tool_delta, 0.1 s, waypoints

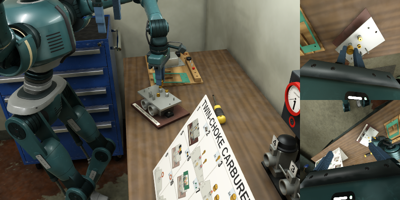R -130 263 842, 0 100 0, 26 0 96, 110. L 12 551 999, 0 100 1, -37 1 -93, 22. Base. Camera 674, -3 54 84, 100 5 0

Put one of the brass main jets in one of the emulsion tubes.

R500500499 L499501514500500500494 B500500500
